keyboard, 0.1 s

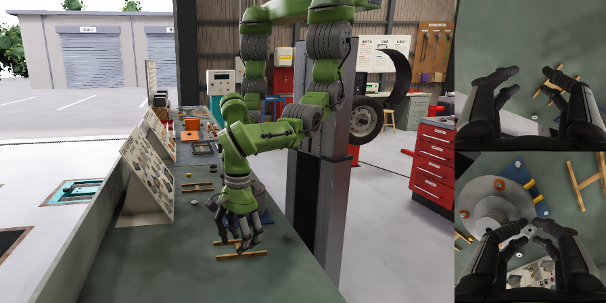R 18 385 953, 0 100 0, -39 0 -92, 6, tips 19 -11 147, 18 11 147, -18 12 146, -18 -11 147. L 21 419 662, 0 100 1, -65 0 76, 37, tips 19 27 146, 18 -26 147, -18 -26 147, -18 27 146. Base. Camera 519, 0 28 96, 100 1 0

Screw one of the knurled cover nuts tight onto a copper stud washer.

R> q12
